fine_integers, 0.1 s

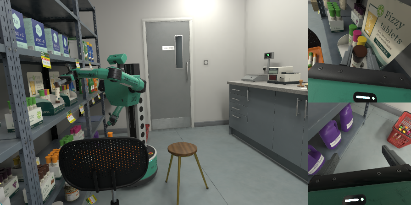R -68 -346 532, -43 -70 -57, -90 32 29, 110. L 721 -17 1101, 92 19 -34, 20 -98 0, 33. Base. Camera 1530 1391 1170, -81 -56 -17, -56 83 -5
-6775,-34590,53249,13973,-16947,3748,11000,72096,-1690,110114,-24697,-2480,-17278,3305,0,0,0

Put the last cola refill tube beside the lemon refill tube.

-6783,-34597,53245,13975,-16951,3743,11000,74638,-3528,110136,-25077,-2456,-16787,2807,16,0,-1
